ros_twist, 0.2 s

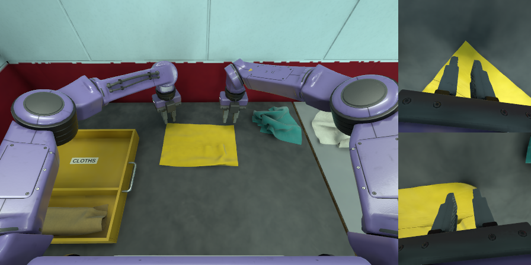R 604 -124 61, -5 0 -100, 0 -100 0, 28. L 608 123 56, -7 4 -100, 45 -89 -7, 24. Base. Head 0 54. Camera 123 0 638, 58 0 -81, 0 -100 0

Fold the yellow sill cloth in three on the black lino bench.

right_twist: {linear: {x: 0.012, y: 0.002, z: -0.002}, angular: {x: 0.00, y: -0.03, z: 0.00}}
right_gripper: {position: 0.028}
left_twist: {linear: {x: 0.011, y: -0.006, z: 0.001}, angular: {x: -0.08, y: -0.08, z: -0.57}}
left_gripper: {position: 0.024}
cmd_vel: {linear: {x: 0.000, y: 0.000}, angular: {z: 0.00}}
head: {pan: 0.00, tilt: 0.00}
